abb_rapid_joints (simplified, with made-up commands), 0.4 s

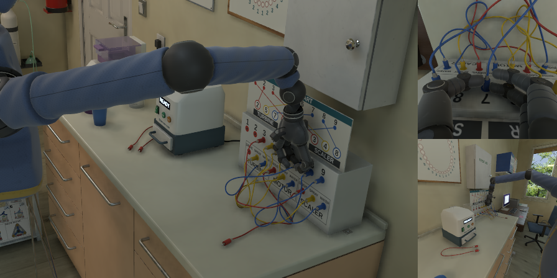R joints 120 40 -126 86 -67 17 35, 912 -372 1062, 17 2 -99, -17 99 -1, 11, tips 0 -17 157, 15 18 160, -15 15 159. Torso joints 686. Base. Camera 79 -1747 1909, 33 84 -44, 94 -34 5
MoveAbsJ [119.6,40.2,-126.0,86.1,-67.4,17.3,34.8], v10, fine, tool0;
g_MoveTo 11.2;
Set_thumb [0.0,-17.3,157.5];
Set_index [15.2,18.1,159.8];
Set_middle [-15.2,14.7,158.7];
Set_torso [686.1];
Set_base [0.0,0.0,0.0];

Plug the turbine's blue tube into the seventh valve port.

MoveAbsJ [119.6,40.3,-126.0,86.2,-67.4,17.4,34.7], v10, fine, tool0;
g_MoveTo 15.7;
Set_thumb [0.0,-21.0,159.4];
Set_index [15.2,17.2,160.5];
Set_middle [-15.2,18.1,160.3];
Set_base [-0.1,0.0,0.0];
